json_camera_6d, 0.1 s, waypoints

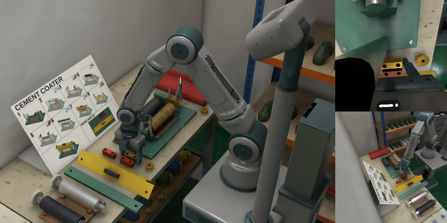R -140 175 1696, -1 78 62, 83 35 -43, 68. Base. Camera 1208, 1 -78 -62
{"arm": {"position": [-0.140, 0.175, 1.696], "rotation": [0.552, -0.512, 0.658, 0.834, 0.349, -0.428], "gripper": 0.068}, "base": [0.000, 0.000, 0.000]}

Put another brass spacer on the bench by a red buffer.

{"arm": {"position": [-0.140, 0.163, 1.687], "rotation": [0.546, -0.516, 0.661, 0.838, 0.343, -0.424], "gripper": 0.068}, "base": [0.000, 0.000, 0.001]}
